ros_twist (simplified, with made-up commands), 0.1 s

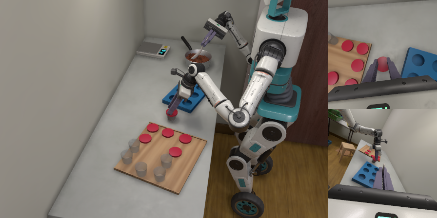R 413 -40 225, 18 95 -24, 91 -8 40, 3. L 446 375 63, 41 13 -90, 30 -95 0, 33. Base. Camera 11 1566 1091, 29 -72 -63, -93 -37 1

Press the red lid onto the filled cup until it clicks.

right_twist: {linear: {x: 0.000, y: 0.000, z: 0.000}, angular: {x: 0.00, y: 0.00, z: 0.00}}
right_gripper: {position: 0.000}
left_twist: {linear: {x: 0.000, y: 0.000, z: 0.040}, angular: {x: 0.00, y: 0.00, z: 0.00}}
left_gripper: {position: 0.033}
cmd_vel: {linear: {x: 0.000, y: 0.000}, angular: {z: 0.00}}
